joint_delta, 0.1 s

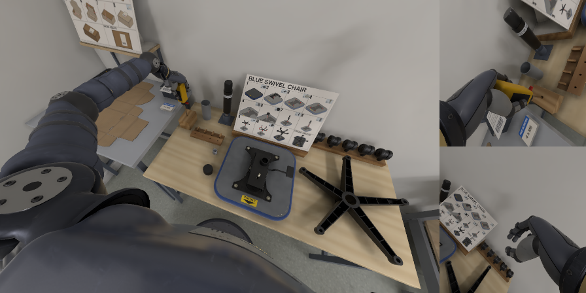R joints 65 86 -35 110 94 -62 6, 510 -384 533, 32 11 -94, 88 32 34, 17, tips 15 31 124, 23 62 125, 6 63 125, -10 40 66, -21 39 60. L joints 66 56 -66 63 86 -51 -37, 660 456 232, 8 19 -98, -84 54 4, 32, tips 31 -24 123, 18 -74 126, 4 -67 124, -13 -64 122, -28 -67 109. Torso joints 729. Base. Head 21 57. Camera 117 26 727, 51 20 -84, 36 -93 0

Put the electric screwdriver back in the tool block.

R499502500501501501499501t500500500i500500500m500500500r500500500l500500500 L493497501497500507498485t494459482i502528492m501511496r500500500l500500500 B500500500 E499500
